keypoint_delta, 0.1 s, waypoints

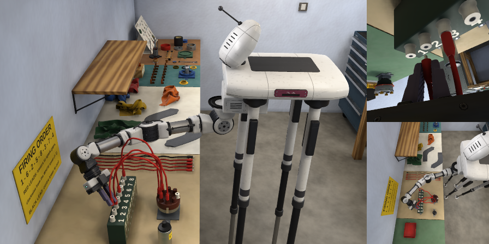R -291 1029 1178, 54 76 -37, 55 1 83, 12. Base. Camera 1202, 0 49 87, 100 0 0

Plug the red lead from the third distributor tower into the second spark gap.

R504508498511498513497498493 B500500500
